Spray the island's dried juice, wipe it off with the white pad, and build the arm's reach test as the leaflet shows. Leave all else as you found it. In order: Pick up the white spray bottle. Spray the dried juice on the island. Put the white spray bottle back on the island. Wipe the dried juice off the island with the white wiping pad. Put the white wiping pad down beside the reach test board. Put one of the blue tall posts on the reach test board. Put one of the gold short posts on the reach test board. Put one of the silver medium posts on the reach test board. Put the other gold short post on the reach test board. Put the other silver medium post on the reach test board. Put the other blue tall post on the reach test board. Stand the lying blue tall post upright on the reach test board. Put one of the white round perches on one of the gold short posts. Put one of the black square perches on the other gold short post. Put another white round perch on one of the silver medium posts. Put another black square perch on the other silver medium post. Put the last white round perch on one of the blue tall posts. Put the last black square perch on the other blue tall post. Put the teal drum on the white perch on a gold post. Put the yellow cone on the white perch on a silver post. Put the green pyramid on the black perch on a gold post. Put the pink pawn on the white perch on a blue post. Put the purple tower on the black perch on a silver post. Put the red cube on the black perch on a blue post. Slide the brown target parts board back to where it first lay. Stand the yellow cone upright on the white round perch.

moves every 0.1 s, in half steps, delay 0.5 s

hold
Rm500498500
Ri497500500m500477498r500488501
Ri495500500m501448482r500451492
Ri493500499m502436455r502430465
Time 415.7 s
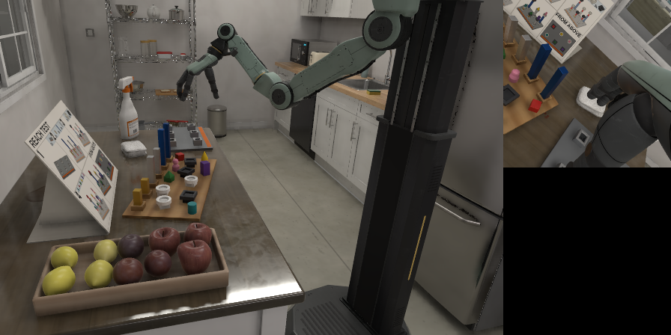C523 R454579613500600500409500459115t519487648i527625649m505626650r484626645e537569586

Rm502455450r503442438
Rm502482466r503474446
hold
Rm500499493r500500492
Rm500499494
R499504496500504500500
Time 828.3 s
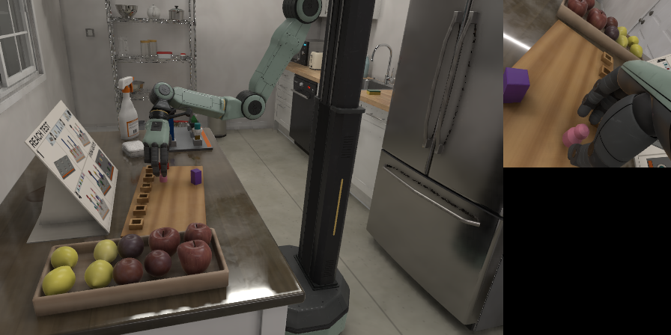C523 R432626534500600493502493400039t520526649i531583650m508585650r487549580e504584602

R500500500498500499500t499505500i500494500m500495500
Rt500500499i500499500m500494500
Rt500500499i500500499m500497499
Rt501507498i499495498r500500499
Rt501513497i499493498m500498498r500500496
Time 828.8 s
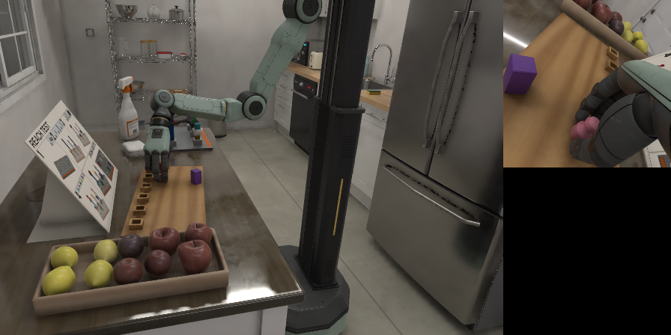C523 R432632534500600493502493400023t520533649i531574650m508577650r487549580e505584602

Rt501512498
Rr500500496
R500496500m500496498r500500497
R499476502r500500497
R498450508500502500500r500500497
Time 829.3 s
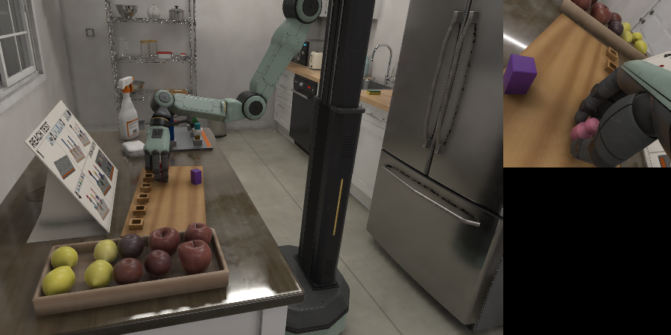C523 R432632534500600492502492400019t519533649i531571650m508572650r487549580e505584602

R491430529500508500500t501511498i499493498r500501497
R483422553500514500500t502512497r500501497
R479426573501518498500t502513497m500495499r500501497
R477432585501520498500t502514497i498493498r500501497
R476440589501520498500i498492498m499495498
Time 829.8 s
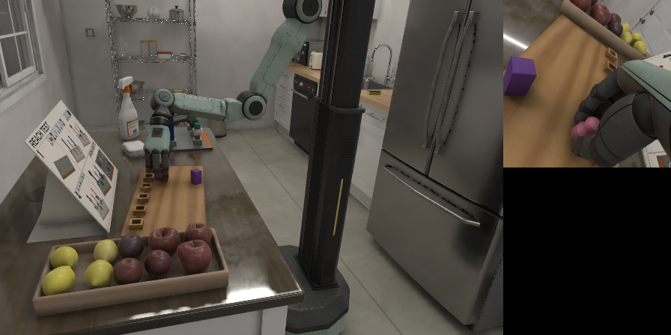C523 R432629534500600492502492400018t519535649i531571650m508572649r487549574e505584602

R477446591503522499500r500501498
R478450594503522499500r500501499
R478452596501522498500
R476454600501524498500
R478458602503524499500
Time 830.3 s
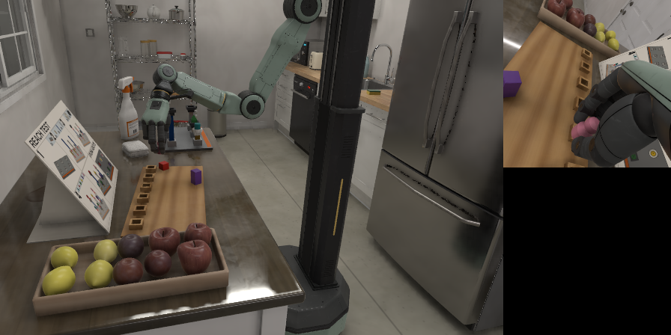C523 R427609550499600492488492401017t519535649i532571650m509573650r487550569e504585608

R480460603503522499500
R480462603502524501500
R480464603502524501500
R481466603501524498500
R481468605501524498500
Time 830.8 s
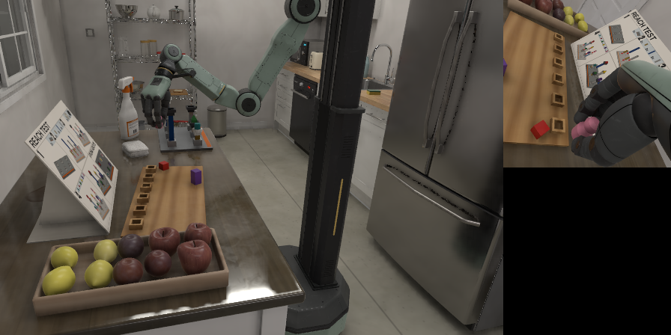C523 R421595576497600492467492406017t519535649i531571651m508572650r487551567e502584617

R483472606503522499500
R485476606503522499500
R485476606502524501500
R487480607502524501500
R487482607502522501500
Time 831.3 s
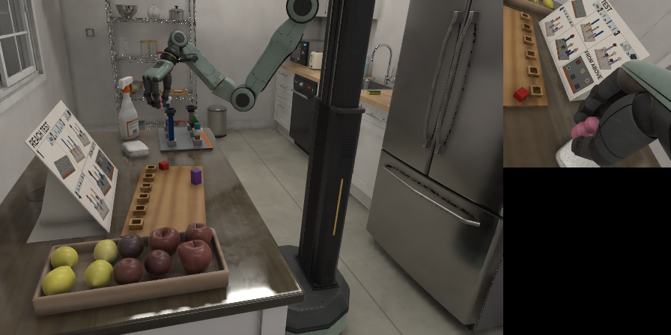C523 R416584605496600493446492416017t519535649i531571651m508572650r487551567e498582628

R488488608502522501500
R488492608502524501500
R490500608501524498500
R491508606502522501500
R495526593502520501500
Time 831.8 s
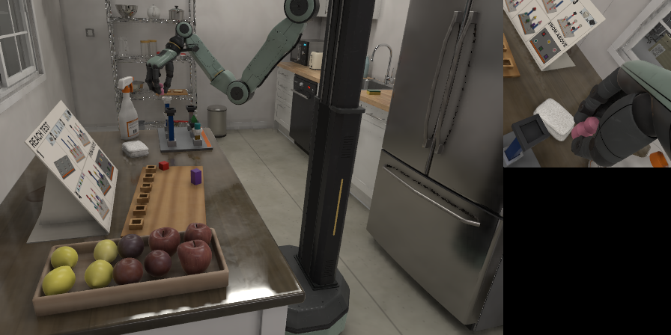C523 R412577635495600494429492430017t519535649i531571651m508572650r487551567e494578641

R497540575502516501500
R499546544502508501500
R500546515502504501500
R500530500
hold
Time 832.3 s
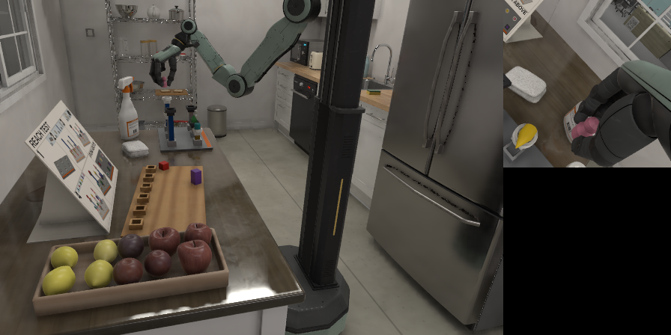C523 R409577665494600496415493447017t519535649i531571651m508572650r487551567e494574654

hold
hold
R498502499499500497500
R498504499496500494500
R498504499496500494500
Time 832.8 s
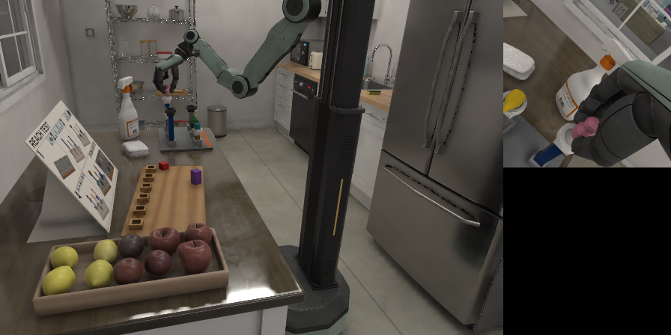C523 R409587676494600496411493454017t519535649i531571651m508572650r487551567e498575655

R500506500495500496500
R501510498
R500512500
R500514500
R501514498
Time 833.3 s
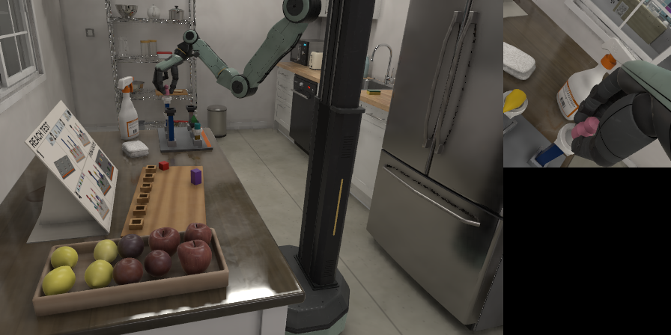C523 R408588676496600495411494454017t519535649i531571651m508572650r487551567e497575656

Rt503513497i498491497
R500502500
hold
hold
R500504500t501507498i499495498m500498499
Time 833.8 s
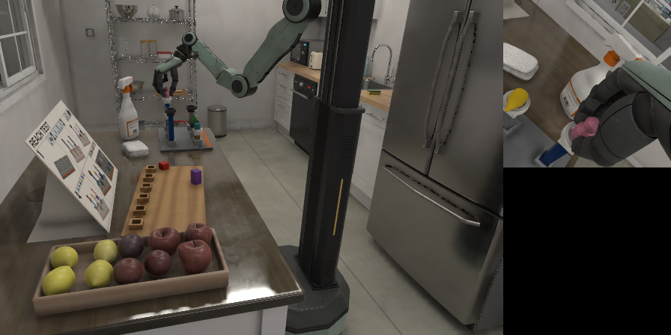C523 R408590676497600493411494454017t519535649i531571651m508572650r487551567e498575656

Rt499500500i500499500m500499500
Rt500499500i500501500m500501500
Ri500501500m500501500
Rt501499500i500501500m500502500
R500500500i500501500
R500478500t500495500i499505500m500506500r500500501
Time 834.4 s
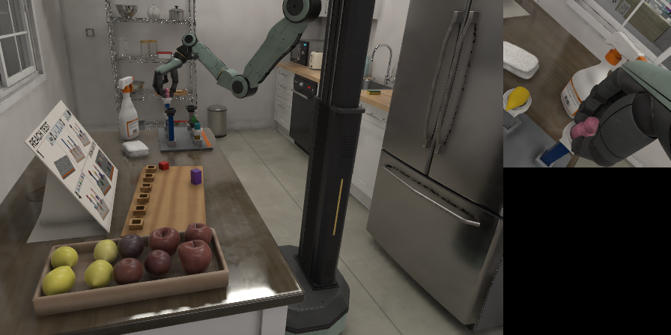C523 R408591676497600493411494454017t519535649i531571651m508572650r487551567e498575656

R500452500t501492500i500511499m500510500r500498506
R500434500t500491499i499513499m500511500r500499506
R500428494t500491499i500512499m500510500r500499507
R500434468t500491500i500510500m501510500r500499506
R500450441t500495500r500499505
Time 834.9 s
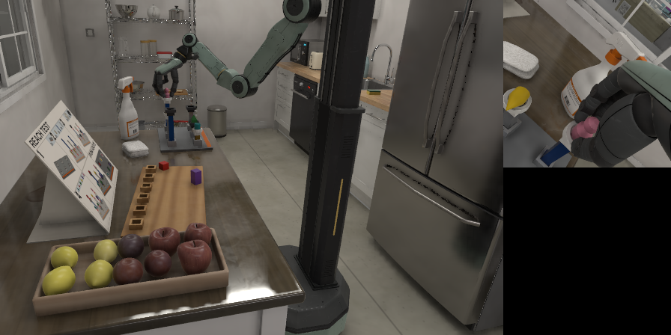C523 R409591676497600493411494454021t519534649i531573651m508574650r487551567e498575656

R504468417501498498500m500503500r500499503
R509482400501496498500
R513492395r500500501
R515498394498496499500
R517504396t500501500
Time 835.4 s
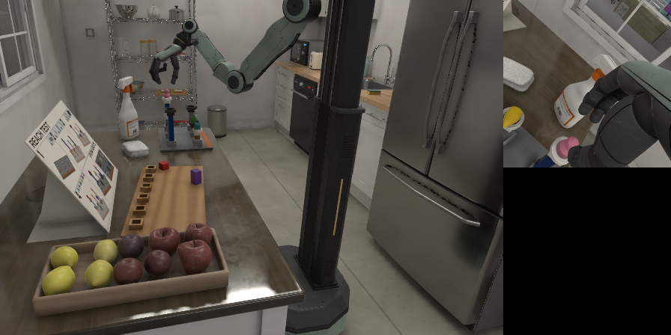C523 R409575673497600493411494455049t519521648i531589650m508589650r487549576e493571658

R520510397500496500500
R523512396499496502500
R525514397497496501500
R528518400500496500500
R530520400500496500500
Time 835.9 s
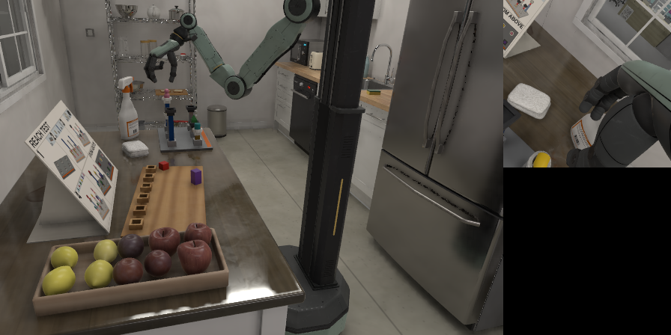C523 R411570646498600494412495452054t519519648i531592650m508593650r487549579e492575645

R532522399500494500500
R534522402500494500500
R535524404499494502500
R539528405
R541530406498494499500
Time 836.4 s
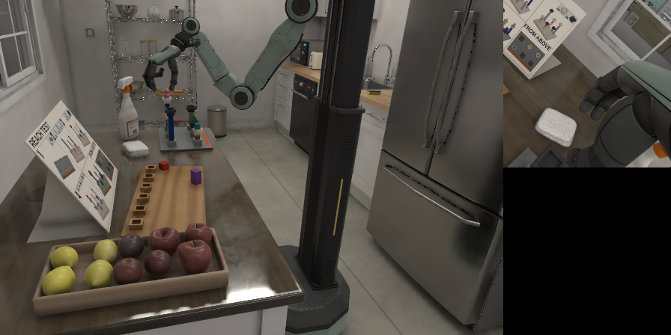C523 R417573618497600494414494450053t519520648i531592650m508593650r487549580e499582630

R543530407500494500500
R544534409499494502500
R543536411499494502500
R547536414499494502500
R548538415499492502500
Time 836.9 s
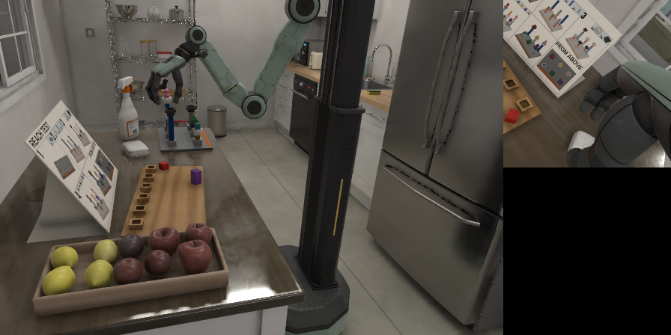C523 R427580590496600495416494446053t519520648i531592650m508593650r487549580e510588618

R550542417499492502500
R552546418499494502500
R552550422500494500500
R551554426500492500500
R549560432497494501500
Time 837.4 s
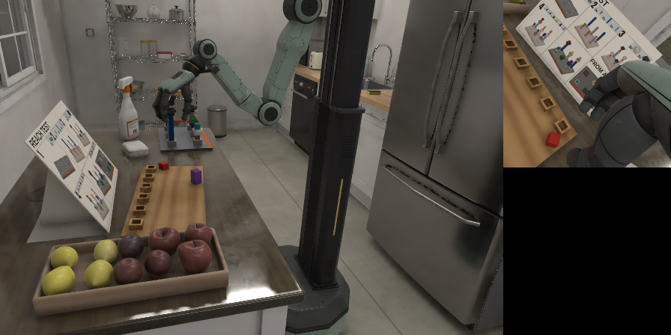C523 R439590564496600495420494441053t519520648i531592650m508593650r487549580e523592611

R546566443497494501500
R530560466
R513550485
R501530498
R499510502
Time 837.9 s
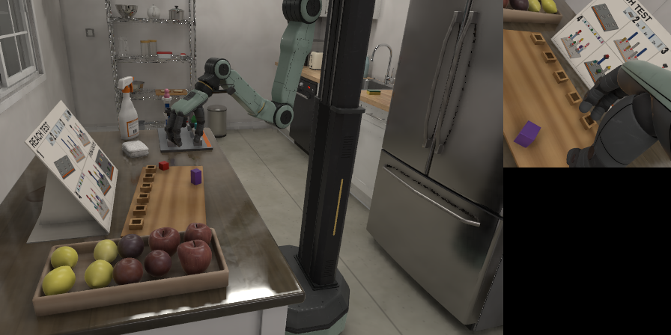C523 R453603542495600496424494435053t519520648i531592650m508593650r487549580e534594610

hold
hold
R499512497t500503500i500496500m500497500
R499524497t500505500i500495500m500495500
R500530500i500494500
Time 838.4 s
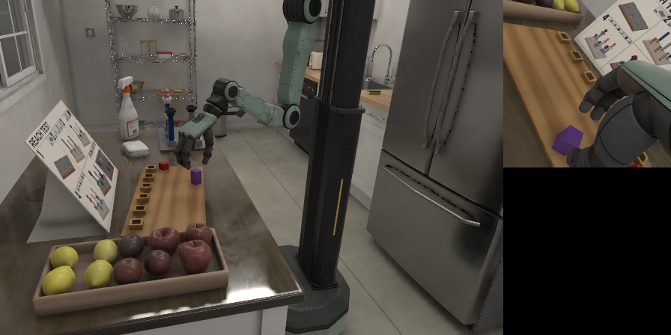C523 R460617533495600496426493434053t519520648i531592650m508593650r487549580e541595613

R500530500t500504500i500494500m500496500
R500530500t500503500i500494500m500496500
R500526500t500503500i500494500m500496500
R500516500t500504500i500494500m500496500
R500504500t500504500i500494500m500496500
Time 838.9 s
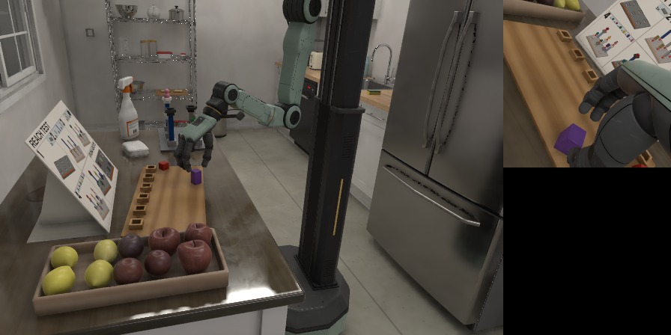C523 R460620533495600495426493434048t519522649i531589650m508590650r487549580e541595614

Rt500504500i500494500m500496500
Rt500504500i500494500m500496500
Rt500504500i500494500m500496500
Rt500505500i500494500m500496500
Rt500499500i500499499m500496500
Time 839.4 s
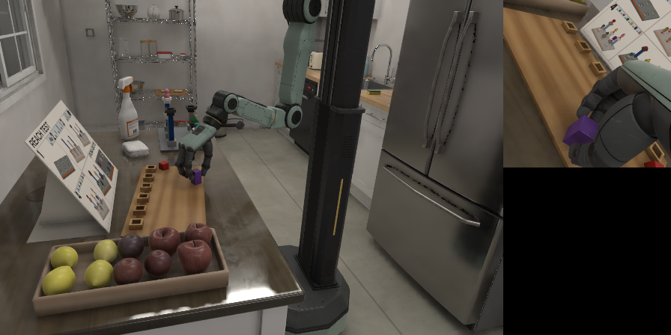C523 R460627532495600495426493434035t519527649i531580650m508583650r487549580e543596615

Ri499500499m500496500
Rt501504499i499496499m501500500
Rt501510498i499494499m500500499r500500499
Rt501514497i499492498m500498498r500500496
Rt501514497i499491498m500495498
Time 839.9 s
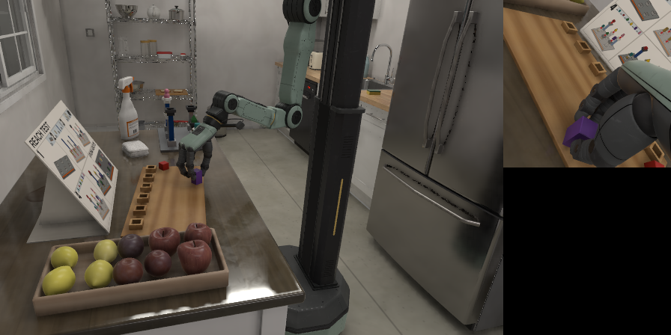C523 R460627533495600495426493434024t519532649i531573651m508577650r487549580e543596615

R500496500r500500496
R499476502t502513497r500500497
R499452504i498492497r500500497
R495432522500502500500t503513497r500501497
R490422545
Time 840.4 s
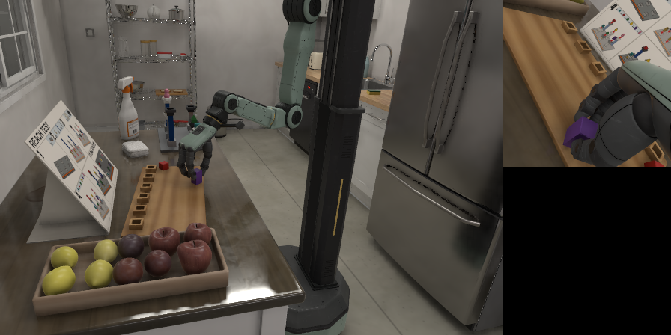C523 R460627533495600495426493434022t519533648i531572651m508576649r487549578e543596615

R483426566500504500500r500501497
R480436582
R479448590503506499500r500501497
R478454594503508499500
R480460596503506499500
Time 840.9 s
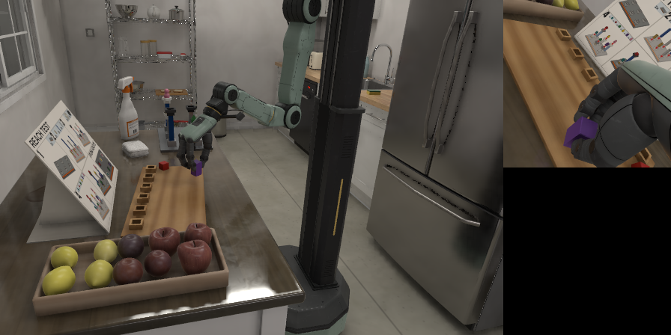C523 R459618535494600495425492434021t518533649i531571651m509575649r487549572e541595614

R479464598503506499500
R478466600503508499500
R480468601503508499500
R480472603502508501500
R480474603502508501500
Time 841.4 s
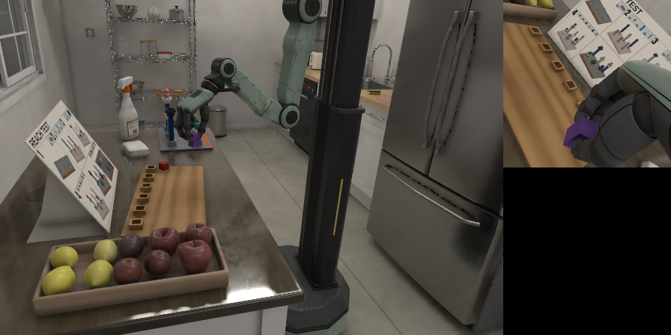C523 R454600557494600495422492438021t519533649i531571651m509575649r487551568e540595616

R481478603503508499500
R481478605503510499500
R479480605503510499500
R481482605503510499500
R481484605503510499500
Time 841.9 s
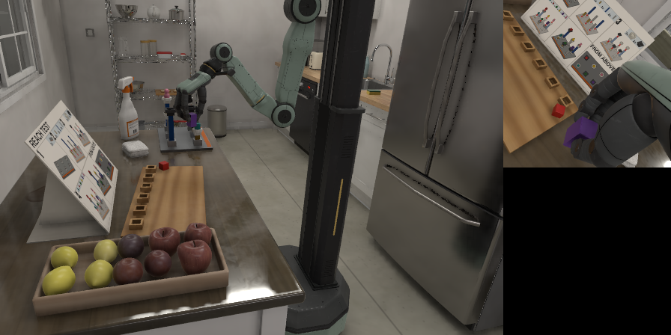C523 R449591585493600495418492443021t519533649i531571651m509575649r487551568e537595619

R483486606501510498500
R483490606501510498500
R482490608502510501500
R483492606502512501500
R485496606503512499500
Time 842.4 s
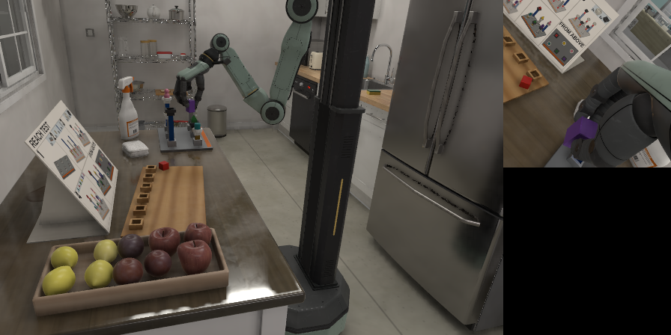C523 R444585614493600496413492450021t519533649i531571651m509575649r487551568e528594625

R485498605503512499500
R485502605502512501500
R487508605502512501500
R488516603502512501500
R490530591502510501500
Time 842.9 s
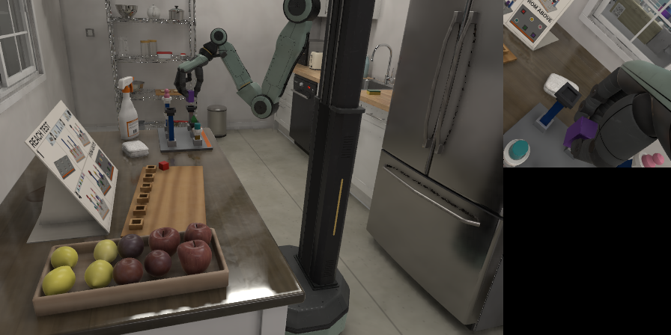C523 R440582643493600496409492459021t519533649i531571651m509575649r487551568e520591636

R491540575502510501500
R494546544
R498544514
R500528500
Rt504513497m499496498r500501499
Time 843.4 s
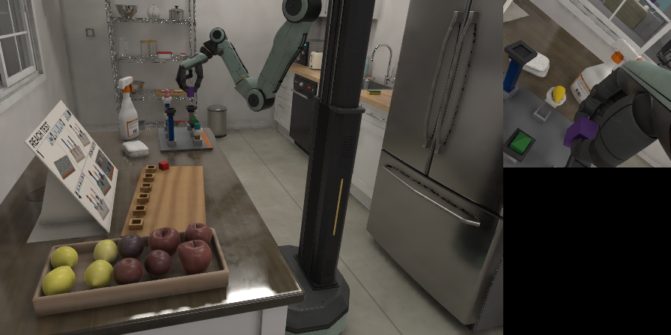C523 R436584673493600497405493469021t519533649i531571651m509575649r487551568e516587648

hold
R500500500
R500502500500502500500
R498502499501508498500
R498504499499516497500
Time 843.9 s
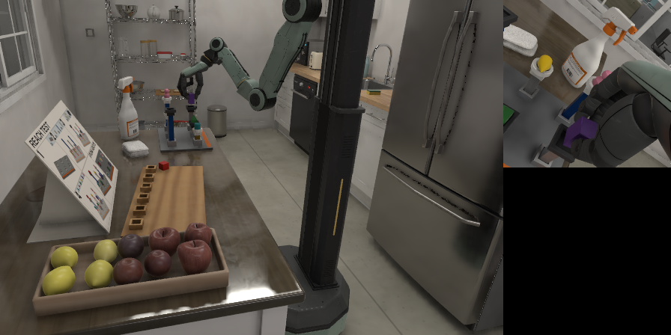C523 R435594684493600497404493473021t519533649i531571651m509575649r487551568e519587649

R498504499496518499500
R500506500496516499500
R500510500498510499500
R500514500t501513497m500497499
R501514498
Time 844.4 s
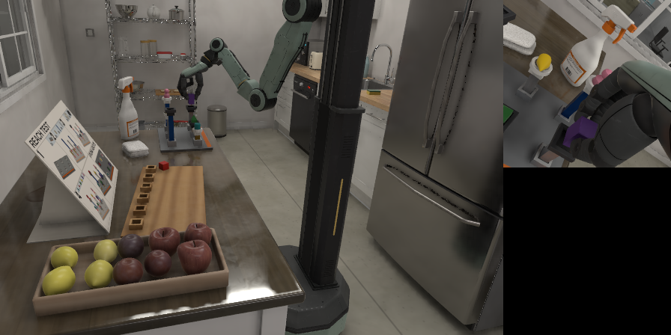C523 R435595684494600498403493476021t520532649i531571651m508575649r487552567e519587649

R501512498
R500508500
hold
hold
hold
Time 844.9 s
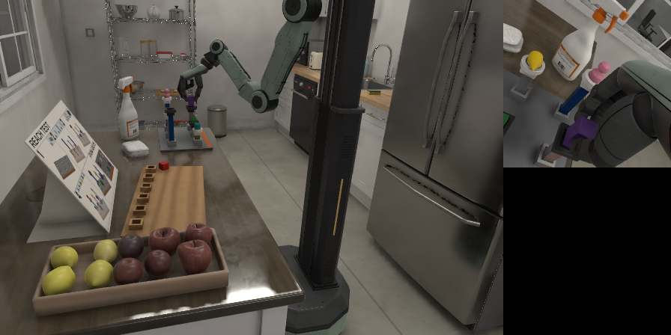C523 R435597684494600496401494488021t520532649i531571651m508575649r487552567e521589646

Rt501507499i499496499m500498500
R500502500t501500500i500499500m500499500
Rt500499500i500501500m500501500
R500500500
Rt500499500i500501500m500502500
R500494500i500501500
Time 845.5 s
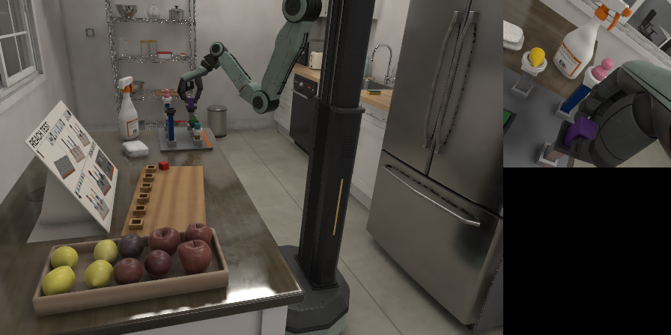C523 R435599683494600496401494488021t519533649i531571651m508575649r487552567e522589646

R500474500t500495500i500505500m500505500r500500501
R501452498t500493500i499511499m500508500r500498506
R500438494t500491500i499515499m500511500
R499436485500502500500t501491499i500514499m500512500r500499506
R498444453501506498500t501494500i500509500r500499506
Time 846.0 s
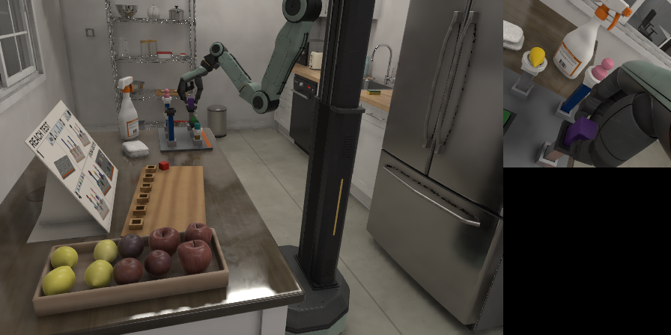C523 R435599684494600496401494488026t519530649i531573651m508577649r487552567e522589646

R498452422501510498500t500498500m500504500r500499506
R496466402500514500500t500501500r500499504
R496480394500516500500
R498490390500516500500
R497498392498516499500
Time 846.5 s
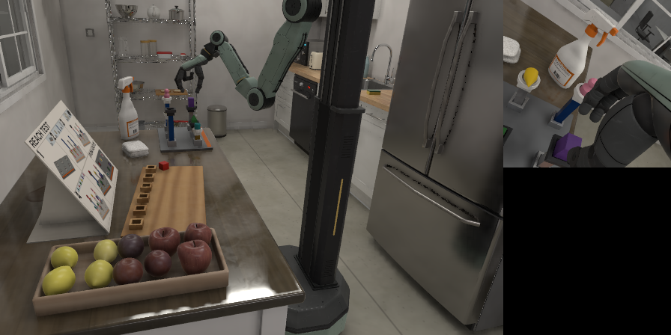C523 R434585681494600497401494489052t519519648i531590650m508591649r487550574e517587649

R495504398498516499500
R495508399500516500500
R496512402500516500500
R497514405500518500500
R495518406500518500500
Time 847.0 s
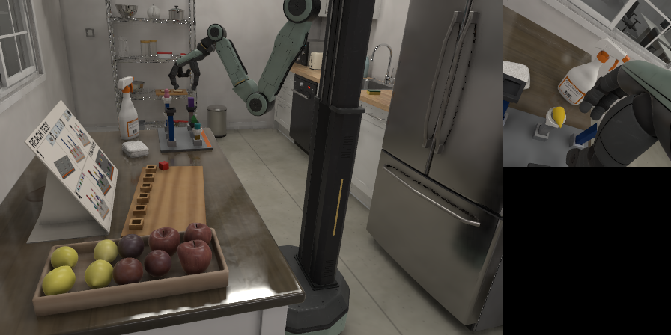C523 R433578652494600499400494504054t519519648i531592650m508593649r487549579e516589637

R495524406500518500500
R495528406500518500500
R493532403500520500500
R494536401500520500500
R494540401500520500500
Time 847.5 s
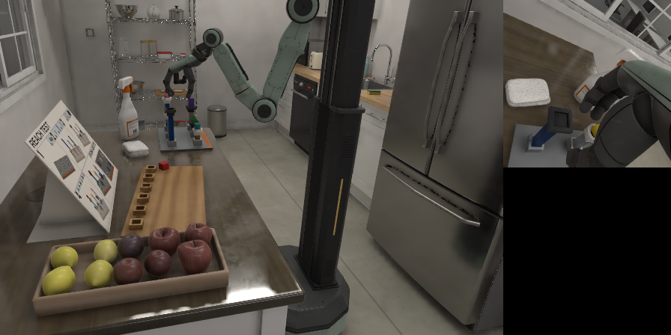C523 R432581625494600500402494521054t519519648i531592650m508593649r487549579e520592623

R494544401500522500500
R495550404500522500500
R495554406499522502500
R493560410499522502500
R493568416500520500500
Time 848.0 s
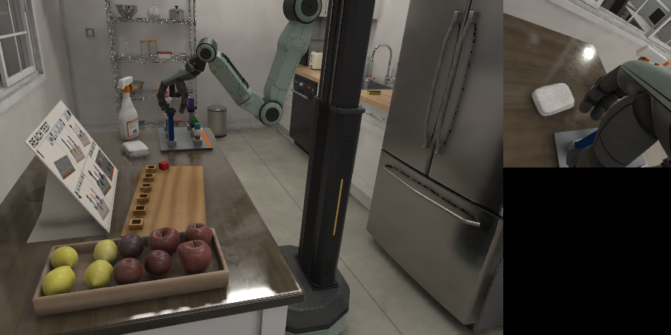C523 R430590598494600502408494540054t519519648i531592650m508593649r487549579e523592612

R494574427500518500500
R496576442500514500500
R498566468498508499500
R499548489
R500524500
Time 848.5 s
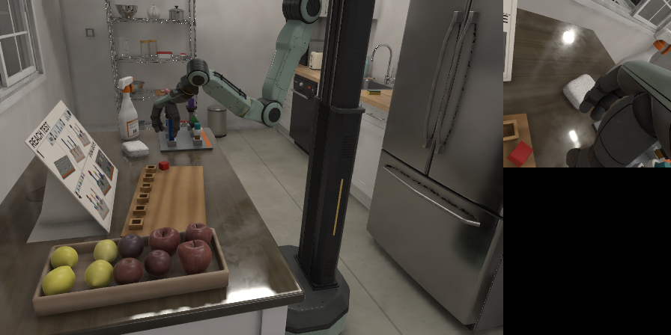C523 R428605571494600504420493559054t519519648i531592650m508593649r487549579e521590601

hold
hold
hold
R501510498500502500500t500502500i500497500m500498500
R501520498t500505500i500495500m500496500
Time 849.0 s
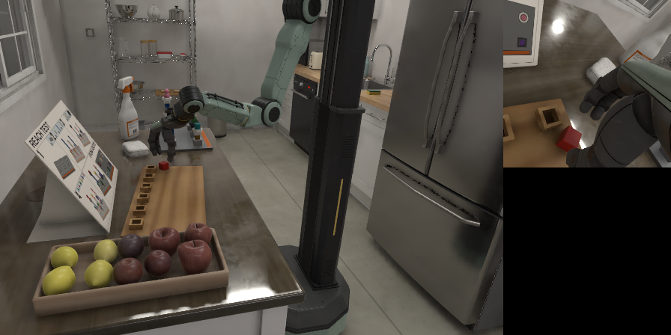C523 R427623561495600505425493566054t519519648i531592650m508593649r487549579e519588595

R500524500499502502500i500495500m500496500
R500524500t500504500i500495500m500496500
R501524498t500504500i500495500m500496500
R500520500i500495500m500496500
R500512500t500504500i500495500m500496500
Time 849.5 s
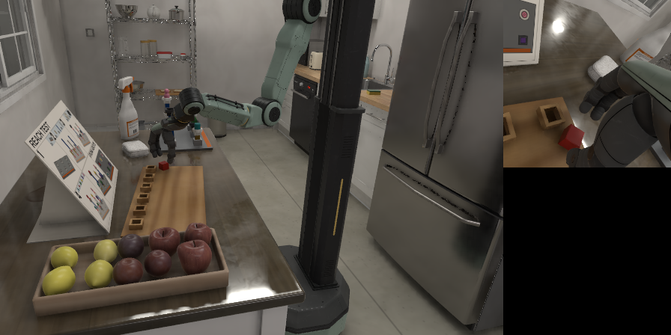C523 R427624561495600505426493567052t520520648i531591650m508592649r487549579e519588595

Rt500504500i500495500m500496500
Rt500504500i500495500m500496500
Rt500504500i500495500m500496500
Rt500504500i500495500m500496500
Rt500504500i500494500m500496500
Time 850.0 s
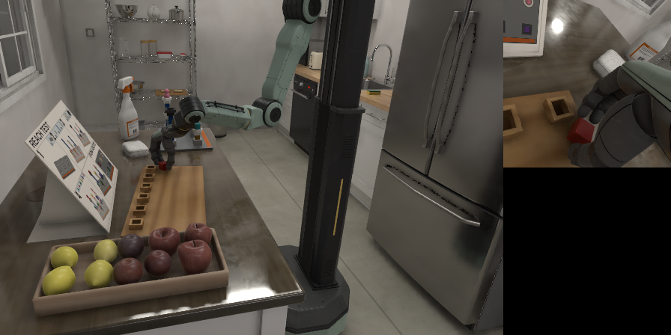C523 R427631561494600505426493567038t520526649i531582650m508585649r487549579e520589596

Rt500504500i500494500m500496500
Rt500499500i500499499m500496500
Rm500496500
Rt500505499i499496499m500500499
Rt501511498i499494499m500500499r500500498
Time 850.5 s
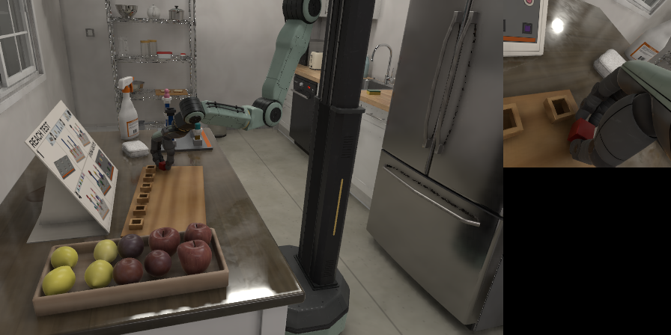C523 R427631560494600505426493567026t520532649i531575650m508579649r487549579e520589596

Rt501515497i499492499m500498499r500500496
R500496500i499492498m500496499
R499476502r500500497
R500452506500498500500t502512497i499491497m500495498r500500497
R499430523500490500500r500500497
